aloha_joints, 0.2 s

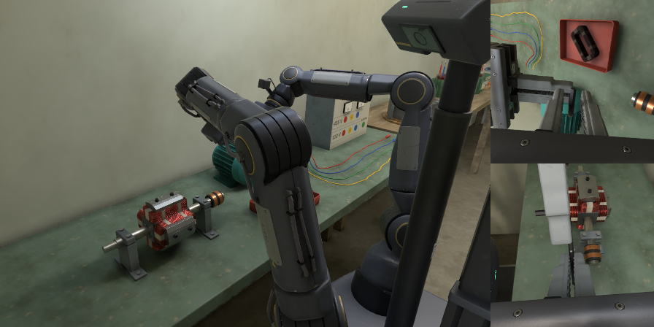R joints -31 14 -19 82 31 75 95, 452 -34 252, 7 73 -68, 100 -1 10, 4. L joints -46 17 -29 77 29 78 12, 442 1 274, 6 -68 -73, 6 73 -68, 20. Torso joints 317. Base. Camera -178 607 599, 65 -64 -41, -70 -71 1
[-0.806, 0.299, -0.514, 1.344, 0.511, 1.359, 0.215, 0.18, -0.550, 0.251, -0.331, 1.437, 0.544, 1.307, 1.656, 0.04, 0.317, 0.000, 0.000, 0.000]

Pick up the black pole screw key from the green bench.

[-0.801, 0.301, -0.513, 1.344, 0.519, 1.362, 0.213, 0.00, -0.549, 0.251, -0.331, 1.437, 0.544, 1.307, 1.656, 0.00, 0.317, 0.000, 0.000, 0.000]
